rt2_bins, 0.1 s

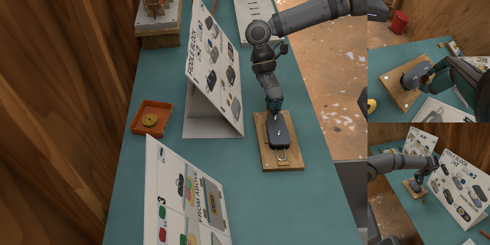R 508 51 89, 0 -1 -100, -23 97 -1, 13, tips 13 20 105, 13 54 106, 5 38 53. Base. Camera 677 622 724, 10 -65 -76, -99 -2 -12

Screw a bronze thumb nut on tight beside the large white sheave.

0 126 136 126 128 128 170 255 128 128 128 128 128 128 128 128 128 128 128 128
